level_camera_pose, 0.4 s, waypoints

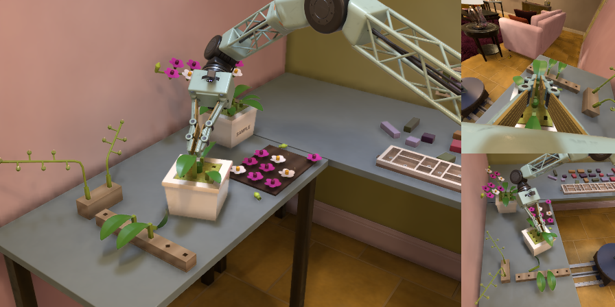R -92 724 1335, -21 53 -82, -97 1 25, 9. Camera 921, 0 49 87, 100 -1 0
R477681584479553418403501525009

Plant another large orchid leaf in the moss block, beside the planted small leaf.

R477682583479553418403501525000
